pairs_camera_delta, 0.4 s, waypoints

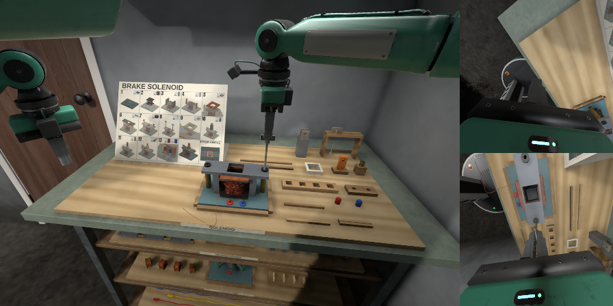R 97 -51 531, 0 86 51, 13 -50 86, 4. L -401 16 510, 0 86 51, 75 -34 56, 0. Base. Camera 448, 0 -86 -50

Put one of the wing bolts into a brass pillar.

R: position x=+0 y=+20 z=+11 grip=-4 | L: position x=+0 y=+0 z=+0 rotation rx=+0.1 ry=+0.0 rz=+0.0 | base forward=+0 left=+0 turn_left=+0.0
